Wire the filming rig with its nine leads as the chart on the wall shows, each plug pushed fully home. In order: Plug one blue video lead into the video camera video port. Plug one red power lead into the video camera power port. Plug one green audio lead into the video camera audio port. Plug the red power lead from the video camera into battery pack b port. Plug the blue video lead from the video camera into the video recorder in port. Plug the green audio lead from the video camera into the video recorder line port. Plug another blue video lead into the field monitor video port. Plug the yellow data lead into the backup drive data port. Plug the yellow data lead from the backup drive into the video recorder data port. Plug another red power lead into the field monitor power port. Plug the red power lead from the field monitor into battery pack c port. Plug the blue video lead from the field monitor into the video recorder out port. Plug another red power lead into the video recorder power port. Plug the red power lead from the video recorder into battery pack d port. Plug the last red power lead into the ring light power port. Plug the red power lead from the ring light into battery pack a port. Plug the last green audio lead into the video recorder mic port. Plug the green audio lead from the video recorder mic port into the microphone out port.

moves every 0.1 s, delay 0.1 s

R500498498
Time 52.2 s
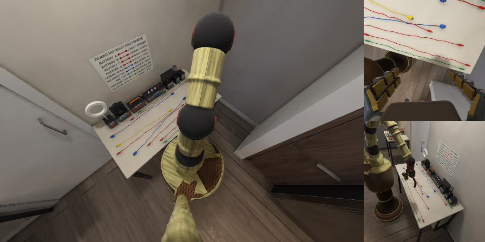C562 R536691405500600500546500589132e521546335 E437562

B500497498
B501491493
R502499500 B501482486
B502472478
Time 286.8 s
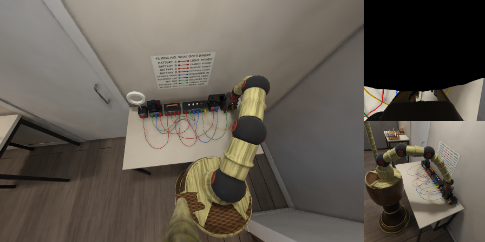C561 R609748415500600503599500512019e583603345 E494561

R502466473500500500540
R504460467500500500540
R504458464500500500540
R503459463499500500540
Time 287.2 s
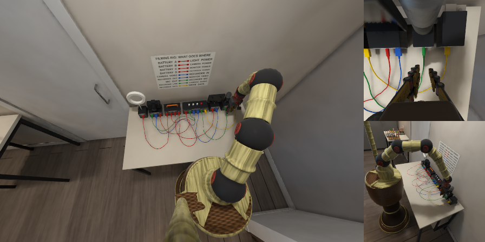C561 R611734404500600504599499512030e583588338 E494561

R503459464499500501540
R503461466499500501540
R503464469499500500540
R502472476499500500540
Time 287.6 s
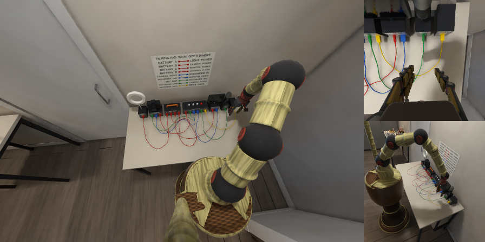C561 R612718390500600504599500512065e583571327 E494561

R500482484499500500540
R500491492498500500540
R500496497499500500540
R500498499500500500536
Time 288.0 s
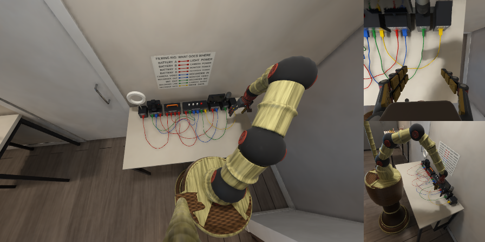C561 R613712385500600503599499513100e582564321 E494561

R499498499500500500500
hold
hold
hold
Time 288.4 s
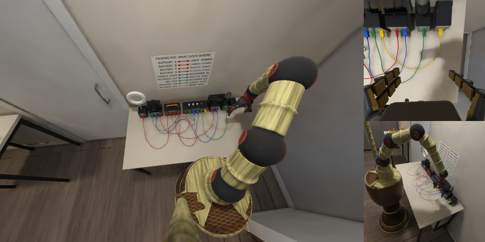C561 R613712384500600503599500513132e582563320 E494561

hold
hold
hold
hold
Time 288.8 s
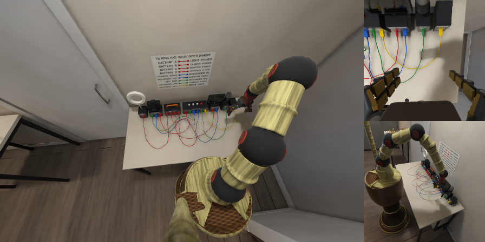C561 R613712384500600503599500513132e582564320 E494561

hold
hold
hold
hold
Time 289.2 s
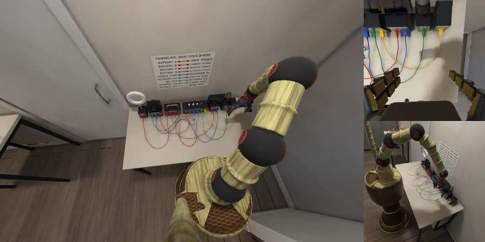C561 R613712384500600503599500513132e582564320 E494561

done
